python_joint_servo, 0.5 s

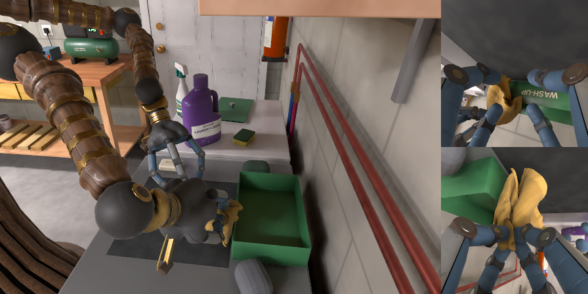R joints -36 82 111 70 139 88 10, 872 2 144, 26 73 -63, -62 63 47, 12, tips 0 -22 176, 12 -4 180, 1 9 179, -17 -3 179. L joints 54 78 -112 108 50 -35 12, 745 133 107, 49 -44 -75, -32 71 -62, 59, tips 0 39 179, 39 0 179, 0 -39 179, -39 0 179. Torso joints 434. Base. Camera 1006 -459 610, -21 82 -52, 97 25 0
right.servo_j([-0.623, 1.429, 1.937, 1.227, 2.432, 1.537, 0.168])
right.gripper.move(0.012)
right.move_thumb(0.000, -0.022, 0.176)
right.move_index(0.012, -0.004, 0.180)
right.move_middle(0.001, 0.009, 0.179)
right.move_ring(-0.017, -0.003, 0.179)
left.servo_j([0.943, 1.368, -1.963, 1.890, 0.874, -0.610, 0.213])
left.gripper.move(0.059)
left.move_thumb(0.000, 0.039, 0.179)
left.move_index(0.039, 0.000, 0.179)
left.move_middle(0.000, -0.039, 0.179)
left.move_ring(-0.039, 0.000, 0.179)
torso.move(0.434)
base.move(0.000, 0.000, 0.000)

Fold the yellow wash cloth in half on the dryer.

right.servo_j([-0.693, 1.453, 1.895, 1.278, 2.343, 1.446, 0.317])
right.gripper.move(0.000)
right.move_thumb(0.000, -0.002, 0.163)
right.move_index(-0.028, 0.000, 0.148)
right.move_middle(0.000, -0.029, 0.148)
right.move_ring(0.022, 0.000, 0.151)
left.servo_j([0.948, 1.302, -1.940, 1.798, 1.061, -0.491, 0.217])
left.gripper.move(0.050)
left.move_thumb(0.000, 0.034, 0.179)
left.move_index(0.035, 0.000, 0.179)
left.move_middle(0.000, -0.035, 0.179)
left.move_ring(-0.035, 0.000, 0.179)
base.move(0.000, 0.000, -0.001)
